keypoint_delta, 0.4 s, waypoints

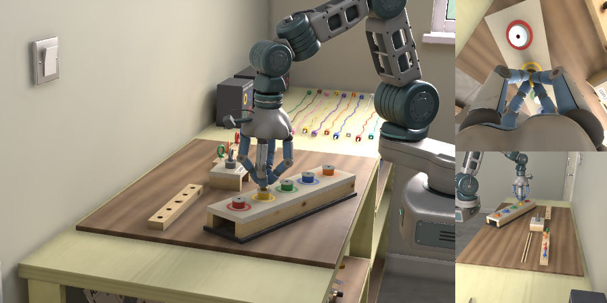R 94 498 1516, 0 100 0, 24 0 97, 16, tips 0 -17 156, 13 0 155, 0 18 156, -11 0 155. Base. Camera 614, 1 28 96, 100 -3 0

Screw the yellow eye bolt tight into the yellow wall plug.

R500500501495500482504500518t500489500i514500501m500511500r485500501 B500500500
